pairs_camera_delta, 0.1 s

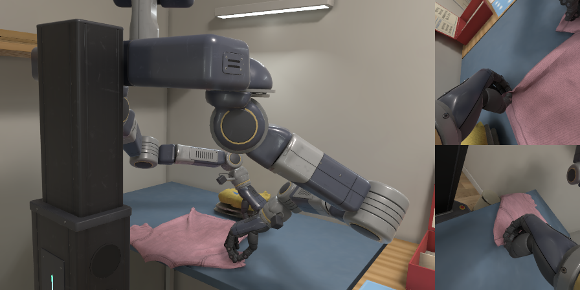R 62 317 1028, -12 97 23, -96 -18 23, 0, tips 17 49 117, 21 59 123, 4 60 122, -13 63 122, -27 65 109. L 115 280 1275, -9 96 25, -83 -22 51, 0, tips 17 -46 118, 21 -60 123, 4 -62 122, -12 -65 122, -27 -67 110. Base. Camera 484, 4 -99 -16

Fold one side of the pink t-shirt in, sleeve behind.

R: position x=-2 y=+2 z=+1 thumb thumb_x=+0 thumb_y=+3 thumb_z=+0 index index_x=+0 index_y=-7 index_z=-2 middle middle_x=+0 middle_y=-2 middle_z=+0 ring ring_x=+0 ring_y=-4 ring_z=+0 little little_x=+0 little_y=-5 little_z=+0 | L: position x=-3 y=+2 z=+2 thumb thumb_x=+1 thumb_y=-13 thumb_z=-7 index index_x=+0 index_y=+12 index_z=-3 middle middle_x=+0 middle_y=+4 middle_z=+0 ring ring_x=+0 ring_y=+4 ring_z=+0 little little_x=+0 little_y=+4 little_z=+0 | base forward=+0 left=+0 turn_left=+0.0
